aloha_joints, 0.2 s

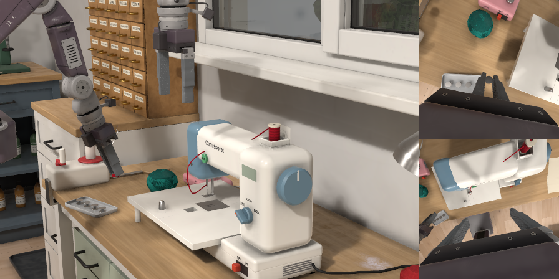R joints 11 34 69 0 77 -11, 491 -274 1159, 0 0 -100, 0 -100 0, 110. L joints -12 54 115 21 -9 0, 480 111 884, 35 -2 -94, 15 -99 7, 19. Torso joints 759. Camera -165 -1666 1436, 46 86 -24, 88 -47 -2
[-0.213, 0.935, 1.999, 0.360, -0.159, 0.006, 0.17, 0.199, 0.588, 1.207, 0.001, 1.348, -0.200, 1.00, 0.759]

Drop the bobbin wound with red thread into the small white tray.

[-0.198, 1.039, 2.033, 0.479, -0.294, -0.012, 0.00, 0.199, 0.590, 1.204, 0.000, 1.348, -0.200, 1.00, 0.759]
